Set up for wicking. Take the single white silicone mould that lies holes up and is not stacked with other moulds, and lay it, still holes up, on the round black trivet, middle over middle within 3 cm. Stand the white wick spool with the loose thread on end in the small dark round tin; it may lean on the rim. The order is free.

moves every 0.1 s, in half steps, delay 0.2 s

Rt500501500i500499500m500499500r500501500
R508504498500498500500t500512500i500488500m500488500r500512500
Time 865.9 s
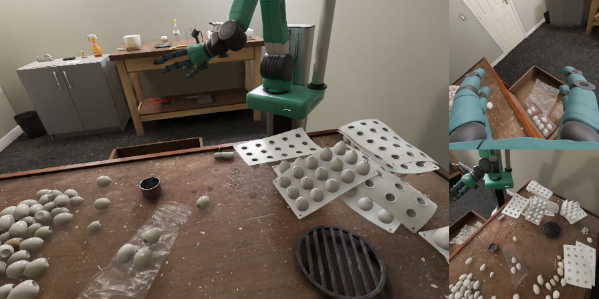C533 R454558480413542526543539581126t518426647i518574647m482574647r482426647e542480507

R520510491501496497500
R539518483502492495500t500510499i500490499m500490499r500510499
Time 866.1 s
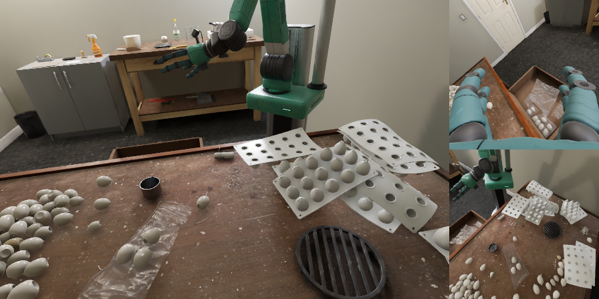C533 R454558480413542525543539581123t518430647i518570647m482570647r482430647e542480507

R557526475502490492500t500506499i500490499m500490499r500510499
R576536468505484488500t500505500i500490500m500490500r500510500
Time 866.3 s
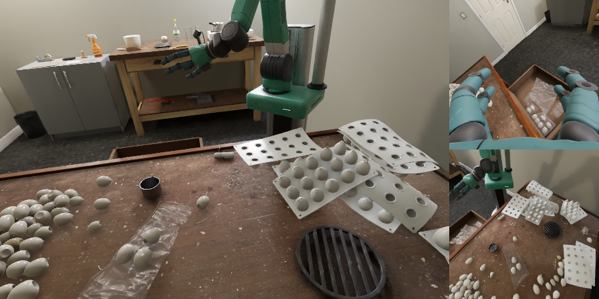C533 R458560478413544524542538583107t518439647i518561647m482561647r482439647e543480507

R590542460507480487500t500505500i500495500m500495500r500505500
R599548455507476484500t500507500i500496500m500496500r500504500
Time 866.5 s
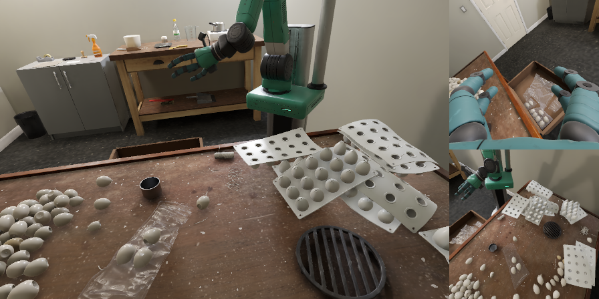C533 R464563475414546520539536585096t518442646i518555646m482555646r482445646e545479507

R601548455507474484500t500500501i500493500m500493500r500507500
R601548455509474483500t500509501i500477499m500477499r500523499
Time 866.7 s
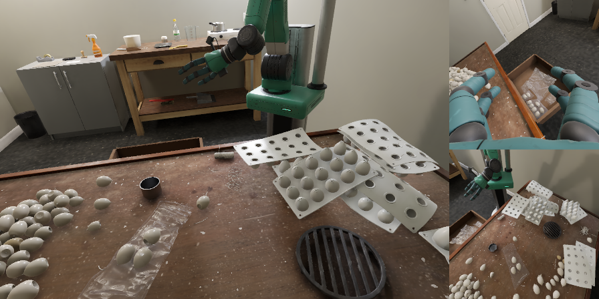C533 R474568470414550515534532588091t518446646i518553647m482553647r482447647e548479506

R601548455509472483500t500501500i500497500m500497500r500503500
R601550455510472481500t500502499i500507500m500507500r500493500
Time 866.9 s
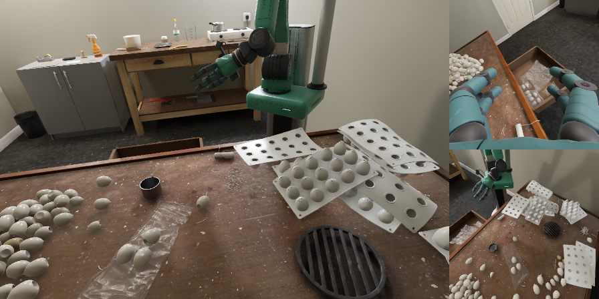C533 R484572466416553509527528592081t518447647i518544647m482544647r482456647e550479505

R601550455510470481500
R601550455511470482500i500506500
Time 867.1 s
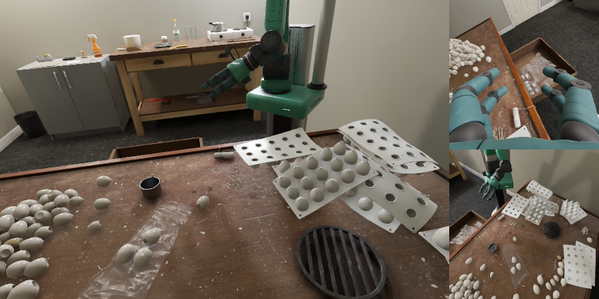C533 R493577461419558503520524595079t518449647i518545647m482545647r482455647e553480503

R600548453510470485500m500502500r500498500
R597550452512472484500
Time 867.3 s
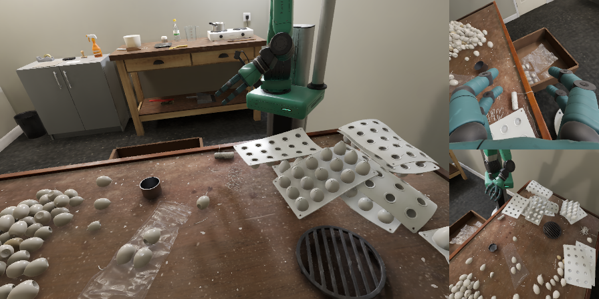C533 R503582457422562497511520597084t518450646i518550647m482550647r482450647e555480501

R597550452512472484500
R593550454510472485500
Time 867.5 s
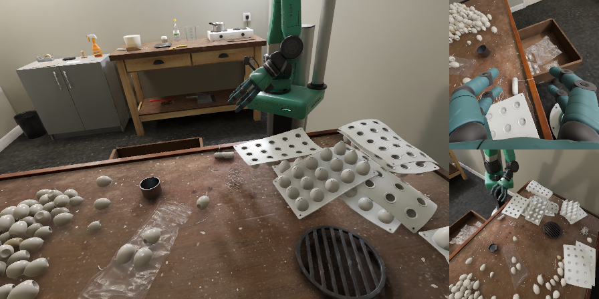C533 R513587452425566492503515599085t518450646i518550647m482551647r482449647e558481497

R591550458510472485500
R587554460509474488500
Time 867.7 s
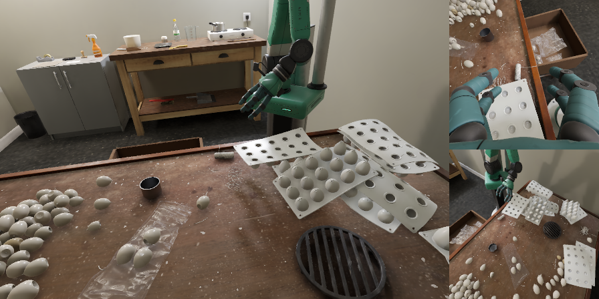C533 R522592447430570488494512599085t518450646i518550647m482551647r482449647e561483493

R586558461509476488500
R578560463508478491500
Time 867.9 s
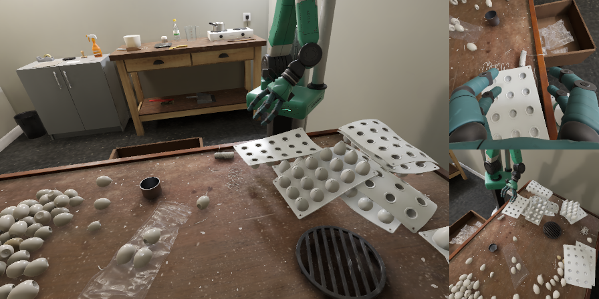C533 R531597443434573484486509599085t518450646i518550647m482551647r482449647e565485489

R569560468508480491500
R551552476507484492500
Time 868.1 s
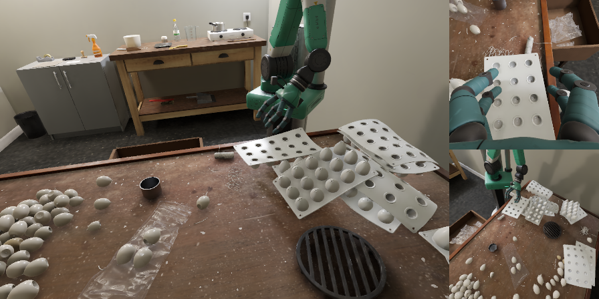C533 R539603439437576481479507598085t518450646i518550647m482551647r482449647e569488483

R534540483503490494500
R517522493
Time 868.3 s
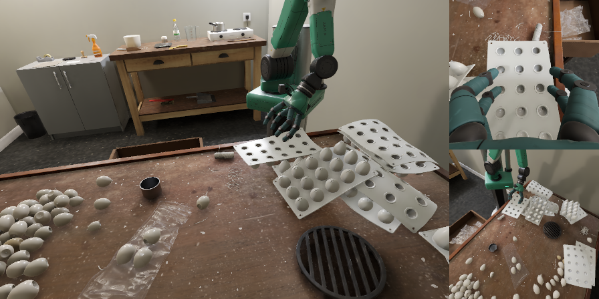C533 R545608436440578480473504596085t518450646i518550647m482551647r482449647e572491478

R506510499
hold
